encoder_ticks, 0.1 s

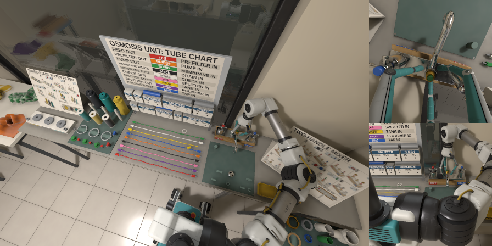R joints 87 32 -76 69 -98 98 134, 647 -142 73, -1 1 -100, 14 99 0, 43, tips 0 -28 199, 24 14 200, -24 14 200. Torso joints 311. Base. Camera 99 17 975, 47 19 -86, 36 -93 0
3043,2408,1182,2836,929,3166,3575,43,0,-28,199,24,14,200,-24,14,200,311,0,0,2048

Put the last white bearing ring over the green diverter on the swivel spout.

3053,2408,1185,2836,934,3177,3575,43,0,-28,199,23,14,199,-24,14,200,311,0,0,2048
